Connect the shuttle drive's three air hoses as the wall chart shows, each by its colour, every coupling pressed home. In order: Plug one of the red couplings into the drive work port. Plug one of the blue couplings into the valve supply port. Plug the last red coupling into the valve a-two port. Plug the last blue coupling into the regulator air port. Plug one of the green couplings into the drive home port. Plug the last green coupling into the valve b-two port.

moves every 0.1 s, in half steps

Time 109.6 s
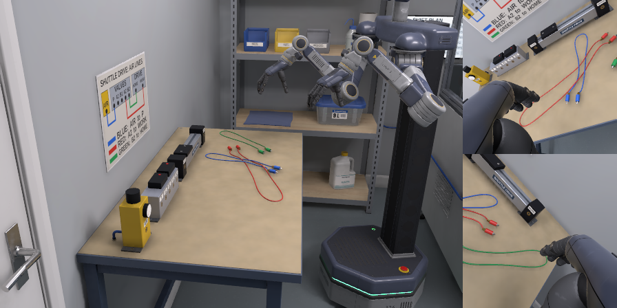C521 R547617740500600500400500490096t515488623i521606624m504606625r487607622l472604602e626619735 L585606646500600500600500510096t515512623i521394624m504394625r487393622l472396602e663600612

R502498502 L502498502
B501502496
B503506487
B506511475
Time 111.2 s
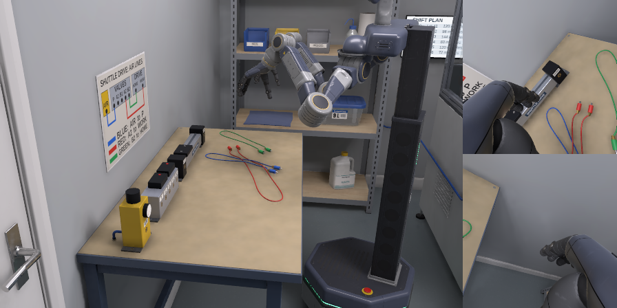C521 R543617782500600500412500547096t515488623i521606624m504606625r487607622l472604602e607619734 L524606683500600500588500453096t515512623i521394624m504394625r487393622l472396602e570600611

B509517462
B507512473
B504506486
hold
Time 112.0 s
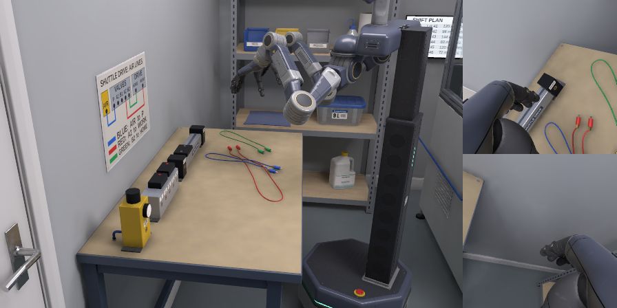C521 R546617788500600500416500555096t515488623i521606624m504606625r487607622l472604602e605619735 L517606691500600500584500445096t515512623i521394624m504394625r487393622l472396602e557600616

hold
hold
hold
hold
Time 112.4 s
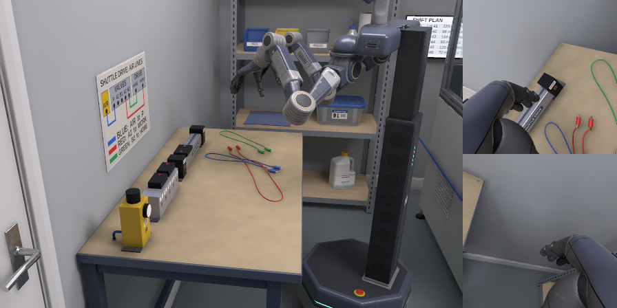C521 R545617788500600500416500555096t515488623i521606624m504606625r487607622l472604602e604619735 L517606691500600500584500445096t515512623i521394624m504394625r487393622l472396602e557600616

Li499500500m500507500r500502500
Li497500500m500533494r500520501l501508504
Li495500500m501555473r501551487l503537506
Lm502550457r502562457l507561486
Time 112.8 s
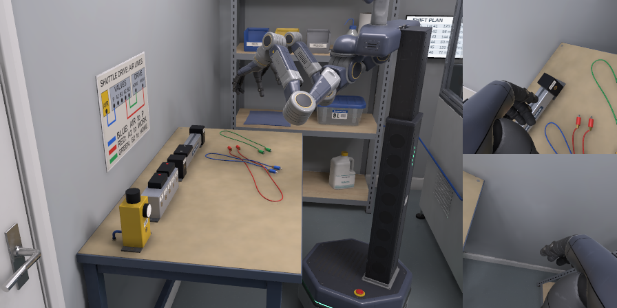C521 R545617788500600500416500555096t515488623i521606624m504606625r487607622l472604602e604619735 L517606691500600500584500445079t515512623i517395624m505441608r488434615l474422609e557600616

Li497500500m502526462r502540448l506552460
Lm501508479r502514464l504525456
Lr501501487l500503475
Lm500500495l501500492
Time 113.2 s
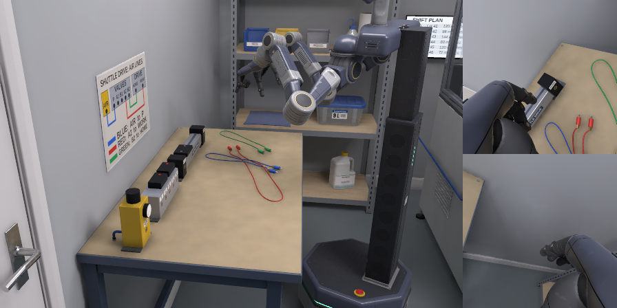C521 R545617788500600500416500555096t515488623i521606624m504606625r487607622l472604602e604619735 L517606691500600500584500445072t515512623i515395624m506457578r490461570l478461564e557600616

L502502500500498500500t500496501i500508501m500500496r500499496l500500495
L498516502502492498500t500488501i500516500l500500496
L492532505506484495500t500487501i500515497m500500499
L488546505507478493500t500488498i500514488
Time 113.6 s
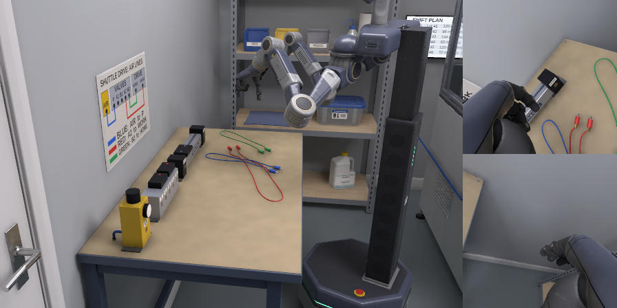C521 R545617788500600500416500555096t515488623i521606624m504606625r487607622l472604602e604619735 L516610692502600502587499451053t515502624i515410624m506457574r490460566l479461560e557603616

L485556506509472491500t500490493i501512484
L483562508509470491500t500488485i501510487
L483564508509468491500t500490485i501510494e515538510
L483564508511468491500t501489489i501510499e517538510
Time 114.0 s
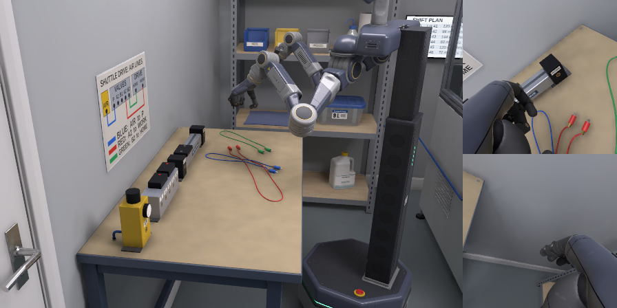C521 R545617788500600500416500555096t515488623i521606624m504606625r487607622l472604602e604619735 L511625694509599512597494475028t516485609i517427608m506456574r490460566l479461560e561612619

L483564506511468491500t501489495i501510500e520542514
L485564506511468491500t501490498i500505500e522544518
L485564506511468493500i500502499e522542520
L485566506511468493500t501492497i502510495m500500498r500500498l500499498e524542520
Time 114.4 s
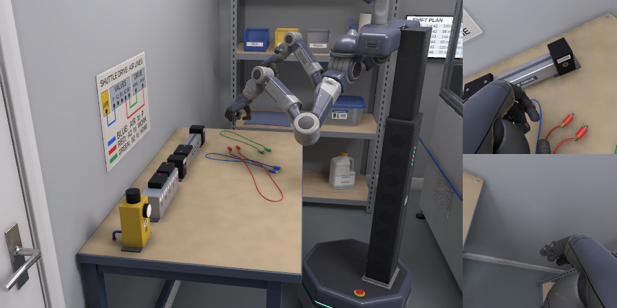C521 R545617788500600500416500555096t515488623i521606624m504606625r487607622l472604602e604619735 L507640695512596524599488498013t517474606i517434607m506457574r490460566l479461560e565622623

L483566506512468495500t500500501i500502500m501500500r499500500l501500500e524540521
L485564506512468495500t500499501m500500501r500500501
L487560505512470495500t500499500i500501501m500500501r500500501
L487554505510474495500t501488495i502511495m500500497r500500498l500500498
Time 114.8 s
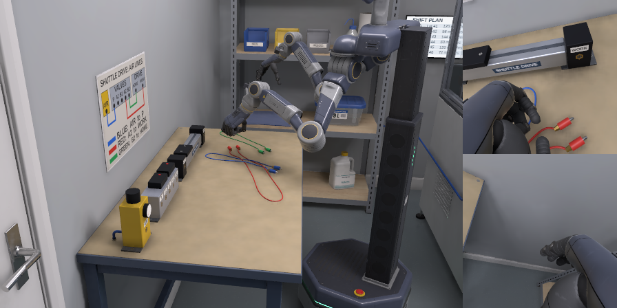C521 R545617788500600500416500555096t515488623i521606624m504606625r487607622l472604602e604619735 L503655697510593535596482520008t517470606i518439607m506457574r490460566l479461560e571631628

L488548505510476497500t501499500i500498500m499500500r499500500l499500500
L492536505508482499500t500502502i499494502m500500501r500500501l500500501
L496524502504488500500l500500501
L500512500502492500500
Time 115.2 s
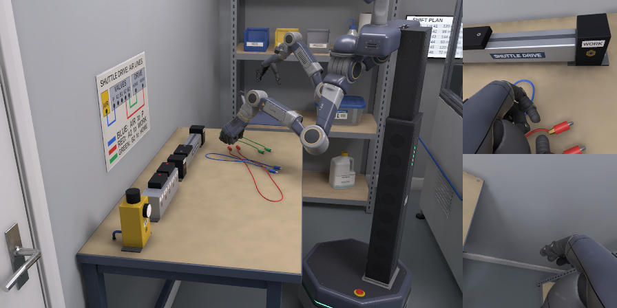C521 R545617788500600500416500555096t515488623i521606624m504606625r487607622l472604602e604619735 L501662698507591540593480531009t518470606i518436608m506457574r490460566l478461560e575635632

Lt500501500
L502498502500500500500
Le493494495
hold
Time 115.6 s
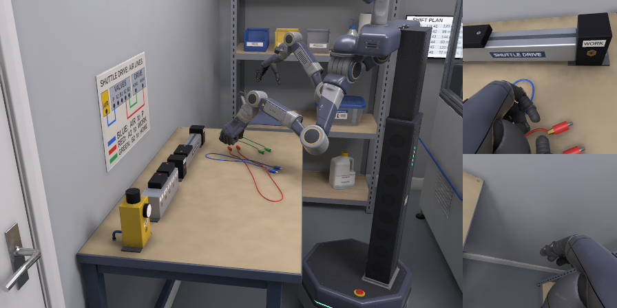C521 R545617788500600500416500555096t515488623i521606624m504606625r487607622l472604602e604619735 L501662698507591541593479531009t517470606i518435608m506457574r490460566l478461560e575635632

hold
L504498500
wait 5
L504496502
hold
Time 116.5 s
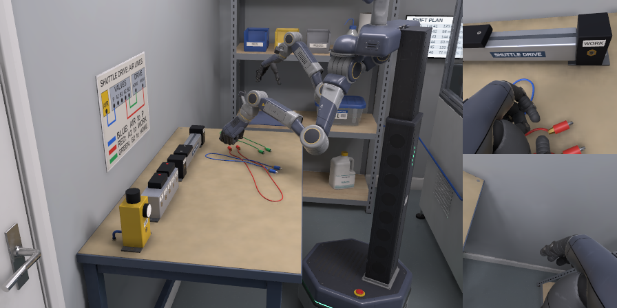C521 R545617788500600500416500555096t515488623i521606624m504606625r487607622l472604602e604619735 L501662698507591541593479531009t517470606i518435608m506457574r490460566l478461560e575635632

hold
hold
L497514512
L490530523500502500500
L490538523
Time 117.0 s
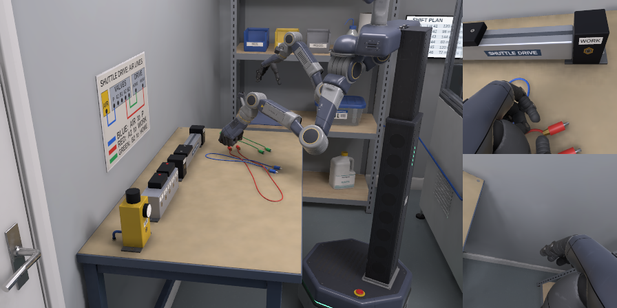C521 R545617788500600500416500555096t515488623i521606624m504606625r487607622l472604602e604619735 L500664700507591541593479531009t517470606i518435608m506457574r490460566l478461560e574636633

L494536517500502500500
L497534510
L500528504500500502500e506504503
L496516498500500504500t500496499i500504499m500500499r500500499l501500499
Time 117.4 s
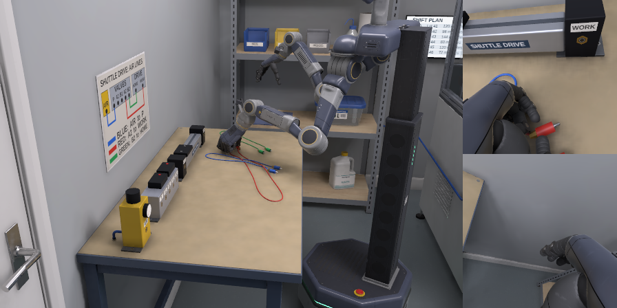C521 R545617788500600500416500555096t515488623i521606624m504606625r487607622l472604602e605619735 L498673703508591541593479530009t517470606i518435608m506457574r490460566l478461560e575637635

L489504493499500506500t500499500i500501500m499500500r500500499l501500500
L493502495497500510500t501495498i501504498m500500499r500500499l500500499
L498502498496500515500t500501501i500499501m500500501r500500501l500500501
L500502500494500517500t500499500i500502500m500499500r500500499l500499500
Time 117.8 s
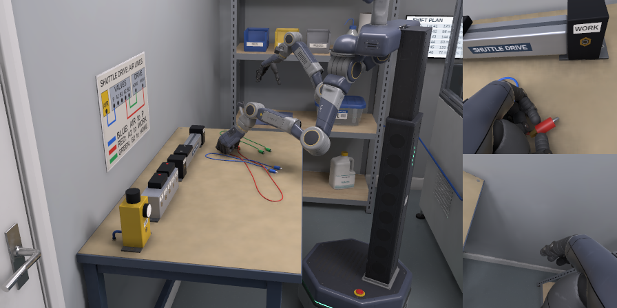C521 R545617788500600500416500555096t515488623i521606624m504606625r487607622l472604602e605619735 L496675702501592539595487530004t518467605i518439606m506457573r490460566l479461559e577638635

L500500502496500517500t499502501i499498501m500500501r500500501l500500501
L502500502497500510500
L502498502i500498501
hold
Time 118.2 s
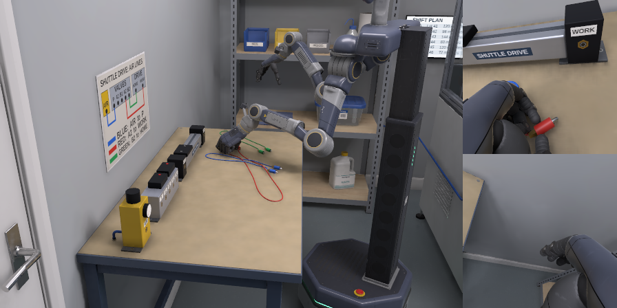C521 R545617788500600500416500555096t515488623i521606624m504606625r487607622l472604602e605619735 L496675702493593536595495530007t517469606i518438607m506457574r490460566l478461560e580640636

Lt500496500i500503501
Lt500495500i500504501
Li500505500
Lt500501499i500501499
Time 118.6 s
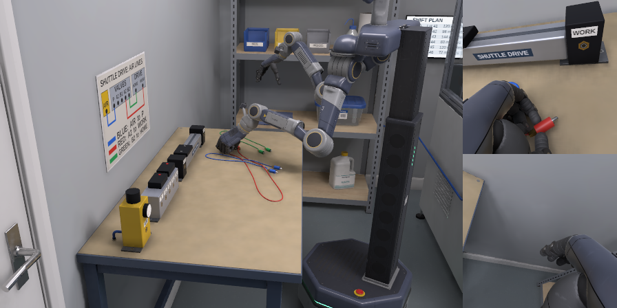C521 R545617788500600500416500555096t515488623i521606624m504606625r487607622l472604602e605619735 L495674702493593536595495530003t517466607i518439609m506457574r490460566l478461560e580640636

Lt501491494i502511493m500500498r500500498l501500498
Lt503480488i504519487m500500497r500500497l501500497
Lt504477486i505521486m500500497r500500497
L502498500t503483490i504517489m500500497r500500497l501500497
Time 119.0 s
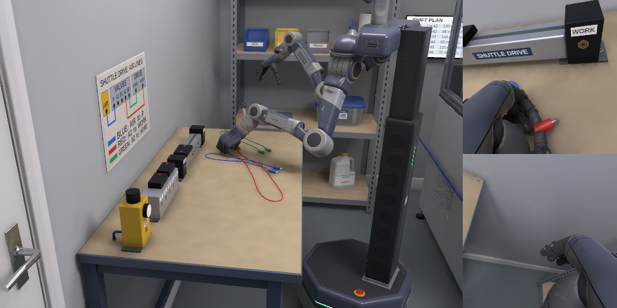C521 R545617788500600500416500555096t515488623i521606624m504606625r487607622l472604602e605619735 L495675702494593536595495530000t517464605i519442607m506457571r490460564l479461558e580640636

Lt502486493i503514492m500500497r500500497
Lt501489495i502512494m500500497r500500497l501500497
Lm500500497r500500497
Lt501492496i502509495l500500499
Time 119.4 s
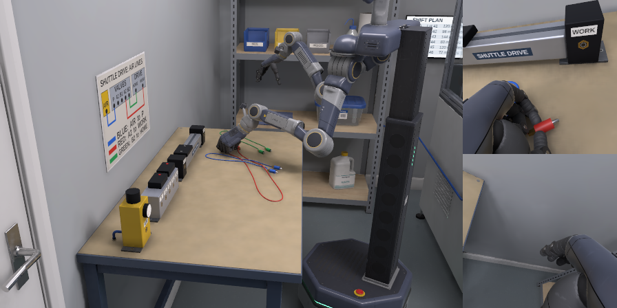C521 R545617788500600500416500555096t515488623i521606624m504606625r487607622l472604602e605619735 L495675702494593536595495530000t517464605i518442607m506457568r490460560l480461554e580640636

Lt501497498i501503498m500500501r500500501l500500501
Lt500501500i500499500
Lt500501500
hold
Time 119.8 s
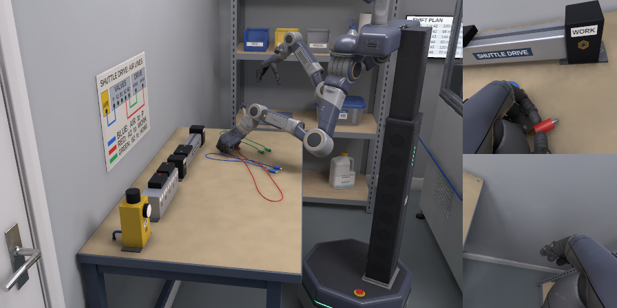C521 R545617788500600500416500555096t515488623i521606624m504606625r487607622l472604602e605619735 L495675702494593536595495530002t517466606i518440608m506457568r491460561l479461555e580640636

L502498500507500505500
L502498500513500511500
L504496500513502511500i500500499e532510497
L504496500511502509500
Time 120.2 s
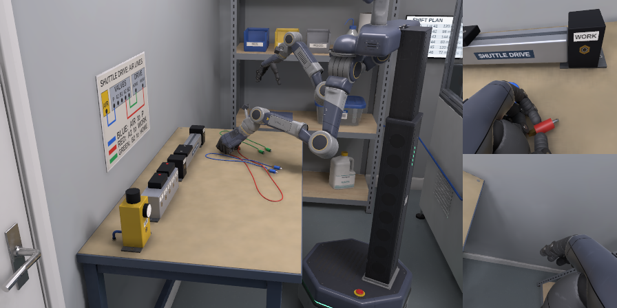C521 R545617788500600500416500555096t515488623i521606624m504606625r487607622l472604602e605619735 L495674702489590542595498530003t517466606i518440608m506457569r491460561l479461555e585642636

hold
L502498502502500502500
Lt501500499
Lt501496499i501504499m500500505r499499504l500500504
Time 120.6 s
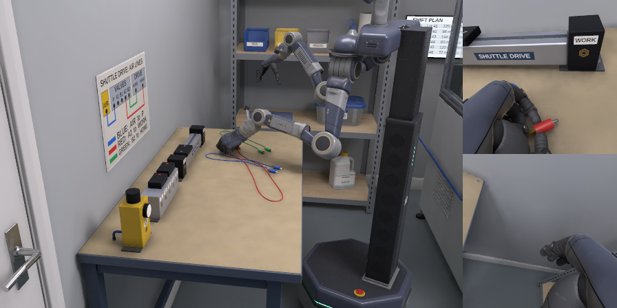C521 R545617788500600500416500555096t515488623i521606624m504606625r487607622l472604602e604619735 L495674702487588546596499529003t517466606i518439607m506457569r491460561l479461555e587642636

Lt501491496i501508496m500500502r499499502l500499501
Lt501487494i502512494m500499498r500499498l500499499
Lm500500497r500500497
Lm500500497r500500497l501499498
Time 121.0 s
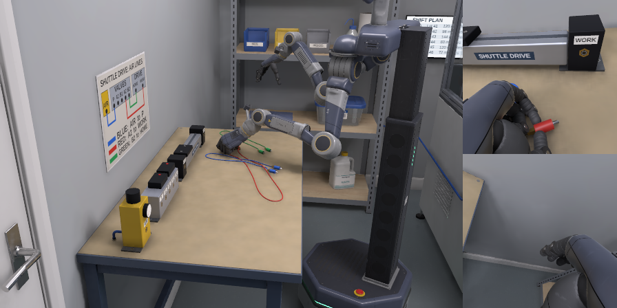C521 R545617788500600500416500555096t515488623i521606624m504606625r487607622l472604602e604619735 L495674702487588546596499529001t517464605i518441607m507456569r490459561l479460556e587642636

Lm500500497r500500497l500499498
Lt502488494m500500497l500500498
Lm500500497r500499497l500500498
hold
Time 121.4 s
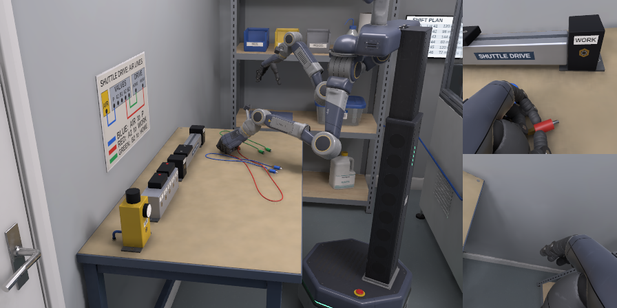C521 R545617788500600500416500555096t515488623i521606624m504606625r487607622l472604602e605619735 L495674702487588546596499529000t517464605i518441607m507456566r490459559l478459553e587642636

L502482500m500499498l500499498
L502458502
L503446506502492496500m500499499r500499499
L499454512503478490500e455490511
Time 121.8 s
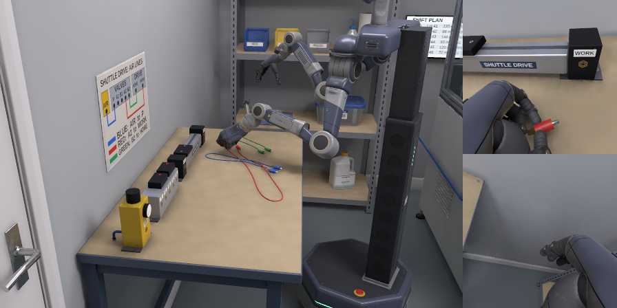C521 R545617788500600500416500555096t515488623i521606624m504606625r487607622l472604602e605619735 L495668702487588546595499530001t517464605i518441607m507456563r490459557l478459551e584641636

L498468516504470485500t502487493i503513492r499499499e446488520
L496476519504468483500t502484491i503516490
L498482518504468483500t502482489i503518488
L498482518506468485500t502485491i500515490m500499499r500499499l500499499
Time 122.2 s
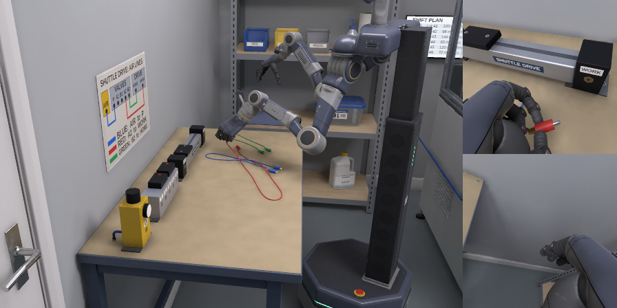C521 R545617788500600500416500555096t515488623i521606624m504606625r487607622l472604602e605619735 L494662707487588546584485553001t517464606i520441607m507455563r489458556l478458551e573639641

L498484516506468485500i501514491
L498486516506468485500t503483490i502517489
L498490518508468485500t503487493i501514492e459482529
L498494518510468485500t503489494i501512493
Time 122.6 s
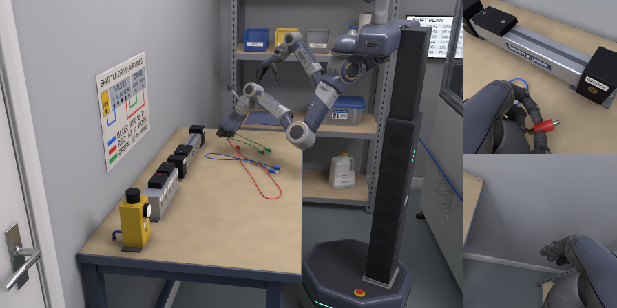C521 R545617788500600500416500555096t515488623i521606624m504606625r487607622l472604602e605619735 L493659710485587547568474569001t517464606i520441607m507454562r490457555l478458550e564636648

L496496517511468487500
L498498516511470489500t502488493
L500502516513470489500
L500504516513468489500
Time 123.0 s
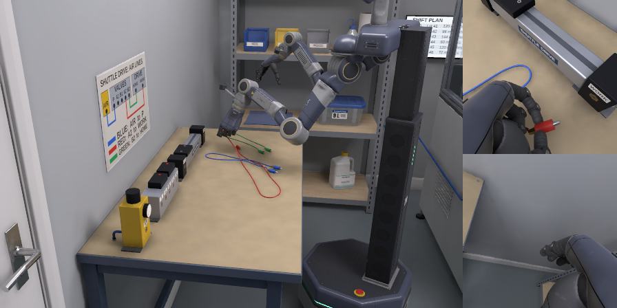C521 R545617788500600500416500555096t515488623i521606624m504606625r487607622l472604602e605619735 L492659714482584551544460581001t517464606i521441608m507454562r490457555l478458550e560635654

L498506516513468491500
L498506518515468490500
L498508516513470491500e490496519
L498508514511474493500e490494515
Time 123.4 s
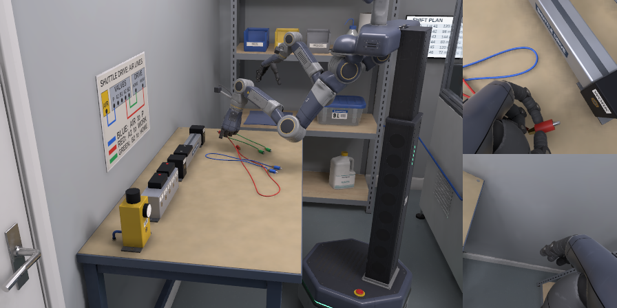C521 R545617788500600500416500555096t515488623i521606624m504606625r487607622l472604602e605619735 L491660718476580555522450584001t517464606i521441608m507454562r490457555l478458550e558634660

L493512511510480495500
L485520508506488497500
L487520505
L494508503502498500500t503488494m500501500l501501501
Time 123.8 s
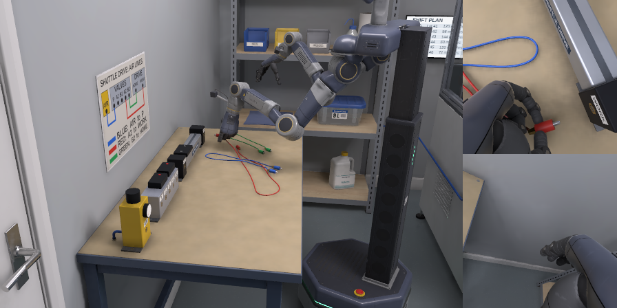C521 R545617788500600500416500555096t515488623i521606624m504606625r487607622l472604602e605619735 L487665720472578556510445583001t517464606i521441608m507454562r490457555l478458550e557634662

hold
hold
hold
L486498503497500494500
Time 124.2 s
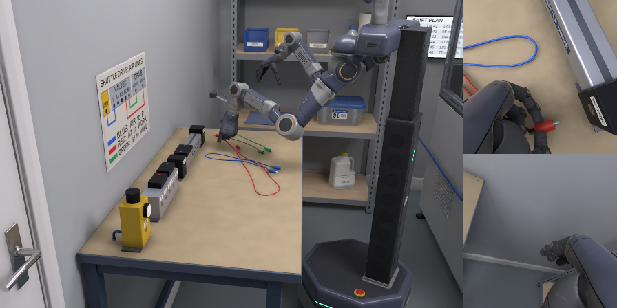C521 R545617788500600500416500555096t515488623i521606624m504606625r487607622l472604602e605619735 L487665720471578556509444582001t517464606i521441608m507455562r490457555l478458551e557634662

L471496507497498488500
L467494508498498486500
L470496505499498488500
L476496505499498494500
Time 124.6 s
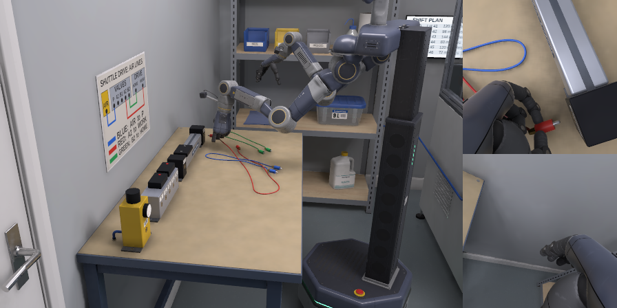C521 R545617788500600500416500555096t515488623i521606624m504606625r487607622l472604602e605619735 L481665721478581554503445583001t517464606i521441608m507455562r490457555l478458551e549626667

L482496504500500498500t504488493
L488496503500498498500
L490496503
L492498503500496500500
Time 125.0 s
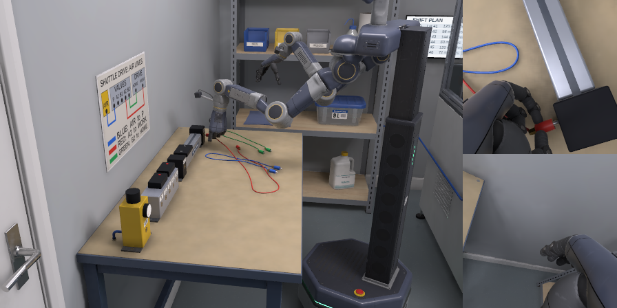C521 R545617788500600500416500555096t515488623i521606624m504606625r487607622l472604602e605619735 L476665722480582554500445583001t518464606i521441608m507455562r490457555l478458551e547623670

Lt503486493i500513492
L496496498498498500500t504484491i501515490
L496498498498498500500t504481488i502517488
Lt505478486i505519487
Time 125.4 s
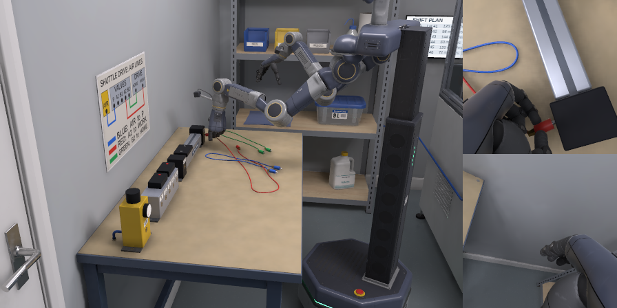C521 R546617788500600500416500555096t515488623i521606624m504606625r487607622l472604602e605619735 L476664722479582553499445584001t518464606i518441607m507455562r490457555l478458551e546622671

L498502496500498500500t505476484i505521485
Lt505474481i506523482
L496500496500498498500
L492500497500496498500
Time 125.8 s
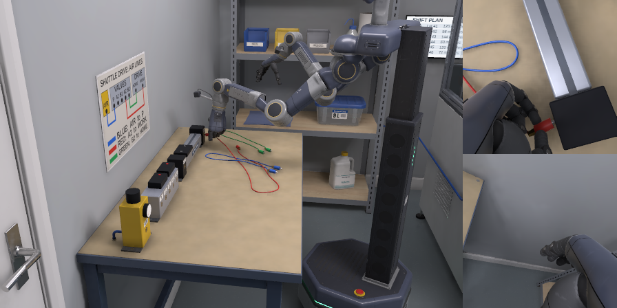C521 R546617788500600500416500555096t515488623i521606624m504606625r487607622l472604602e605619735 L476664723479582553498445584001t518464606i518441607m507455562r490457555l478458551e546622671

L488500497500494498500
L484500498500492498500
L480500498500490498500
L475498497500492498500t504475482
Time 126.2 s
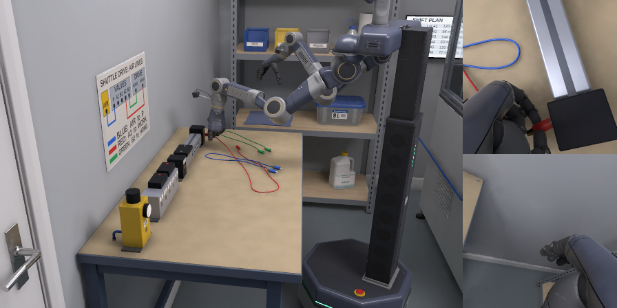C521 R546617788500600500416500555096t515488623i521606624m504606625r487607622l472604602e605619735 L475664723478583552493446584000t517463605i518441607m507455562r490457555l478458551e544620673

L475496497500494500500
L474498497500494500500
L472498499
L480498498500502504500
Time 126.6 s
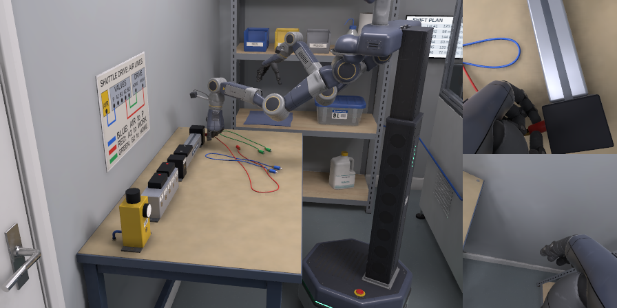C521 R546617788500600500416500555096t515488623i521606624m504606625r487607622l472604602e604619735 L473664723478583550488446584000t512462604i518440608m507455562r490457555l478458551e543618676

L487498495501508506500
L493498495501510506500
L499498494501508506500
L500496496500506504500
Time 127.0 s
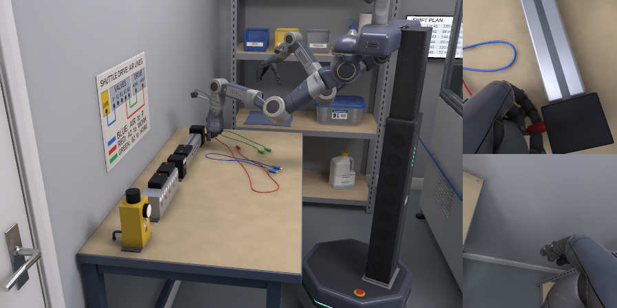C521 R545617788500600500416500555096t515488623i521606624m504606625r487607622l472604602e604619735 L473665723478582552495446584000t513462605i518441608m507455562r490457555l478458551e544620673

hold
hold
L510498495500500500500
L523498493e506510483
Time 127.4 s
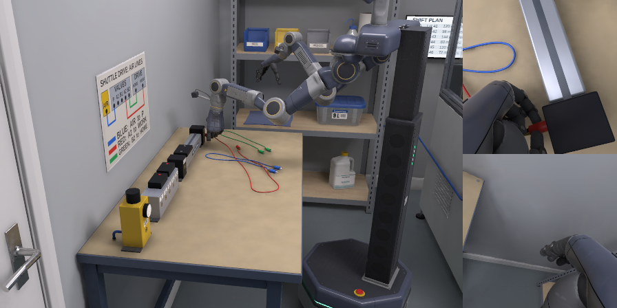C521 R545617788500600500416500555096t515488623i521606624m504606625r487607622l472604602e604619735 L474664723478582553496445584000t514462605i518441608m507455562r490457555l478458551e545621672

L537498492
L543496489
L544498493t505479485i505521485l500499500
L540498496t504483489i504518488m500499498r500499499l500499499
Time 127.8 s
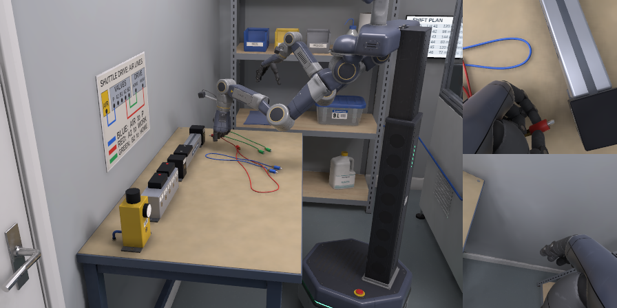C521 R545617788500600500416500555096t515488623i521606624m504606625r487607622l472604602e605619734 L481664721478582552496445584000t515462605i518441608m507455562r490457555l478458551e549626668

L526500497t504487492i503514491r500499498
L510500499t503490494i502511493m500499499r500499499
Lm500500501
Lt503489494r500500501
